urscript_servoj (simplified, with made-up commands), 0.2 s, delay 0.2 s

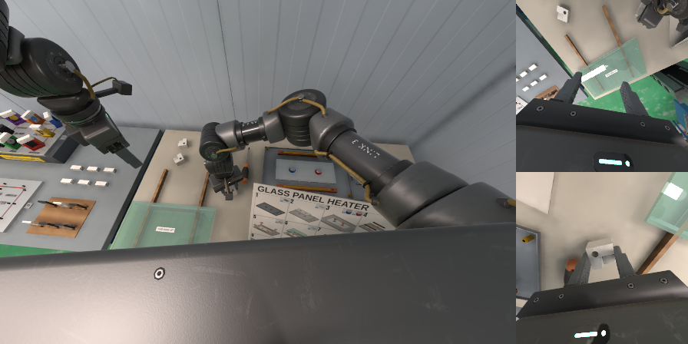R joints 76 -16 -109 77 -73 -10 159, 407 91 905, 0 0 -100, -42 91 0, 42. L joints 132 46 -120 135 -72 21 -57, 392 303 1198, 0 0 -100, -79 -62 0, 70. Torso joints 872. Base. Camera 117 -4 1550, 49 -3 -87, -6 -100 0
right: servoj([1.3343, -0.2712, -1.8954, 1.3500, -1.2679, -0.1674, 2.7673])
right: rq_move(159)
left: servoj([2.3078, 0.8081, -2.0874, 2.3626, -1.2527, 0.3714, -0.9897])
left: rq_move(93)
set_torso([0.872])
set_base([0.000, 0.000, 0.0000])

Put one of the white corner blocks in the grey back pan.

right: servoj([1.4017, -0.2071, -1.8621, 1.3626, -1.2868, -0.1096, 2.6776])
right: rq_move(182)
left: servoj([2.3058, 0.8059, -2.0872, 2.3636, -1.2514, 0.3695, -0.9868])
set_base([0.000, 0.000, -0.0001])
